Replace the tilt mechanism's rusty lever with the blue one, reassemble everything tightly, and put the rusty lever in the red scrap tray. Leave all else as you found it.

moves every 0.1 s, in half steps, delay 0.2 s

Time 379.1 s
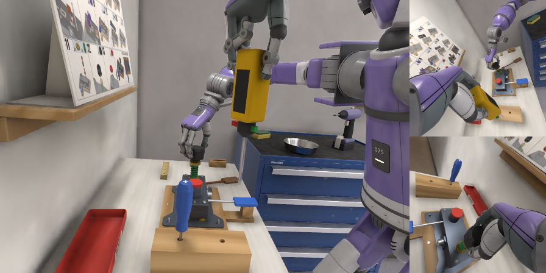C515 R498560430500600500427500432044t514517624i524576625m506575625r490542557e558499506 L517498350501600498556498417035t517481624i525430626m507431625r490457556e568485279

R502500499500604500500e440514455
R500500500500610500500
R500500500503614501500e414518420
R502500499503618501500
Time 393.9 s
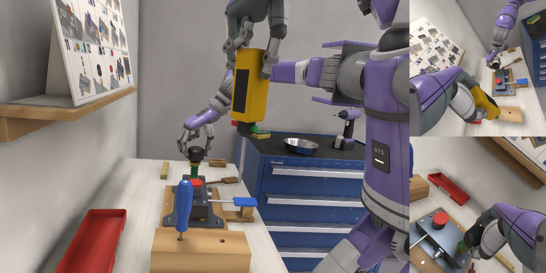C515 R498561430500600500402500482044t514517624i524575625m506576625r490542556e552497503 L517498350501600498556498417035t515480624i524429626m505430625r490457556e568485279

R501500502502616499500e423512414
R502500499502614499500t504521496e431496412
R502500499503588498500t502510499i499495499m500495499e449482428
R502500499503546498500t500499500i500501500m500500501
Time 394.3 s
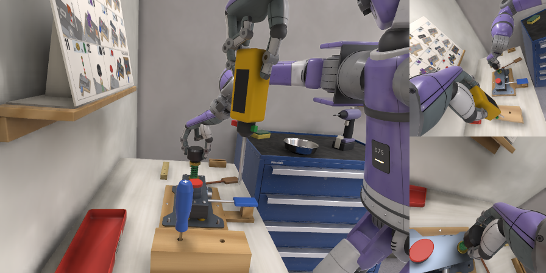C515 R498561430500600498420501559044t515516624i524575625m506576625r490543556e537500488 L517498350501600498556498417035t515480624i524429626m505430625r490457556e568485279

R501500502502514499500m500501500e491482487
R501500502502494499500t500499500i500501500m500501500
R500500500502492499500t500498500i500502500m500502499
Rt500498500i500503500m500503500
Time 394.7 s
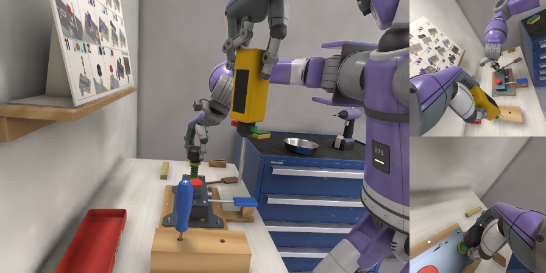C515 R498561430499600499449500586048t514515625i524577625m506577626r490543556e530497479 L517498350501600498556498417035t515480624i524429626m505430625r490457556e568486279

Rt500497500
Rt500499500m500501500r500499502
R503500501500498500500r500499505
R503500501500470500500t500501500r500499505e512488518
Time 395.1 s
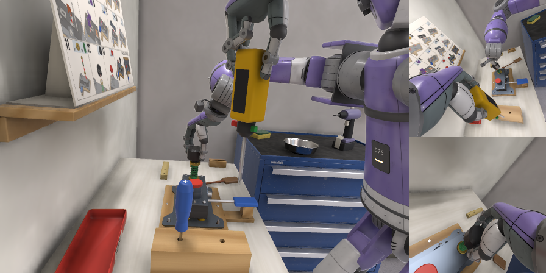C515 R498561430500600500446500584053t515512625i524580625m506580625r490543556e530496479 L517498350501600498556498417035t515480624i524429626m505430625r490457556e568486279

R500500500499426498500r500499506
R498498501499396498500i499501500r500499505
R501500502500388500500r500499504e570488586
R501500502500384500500
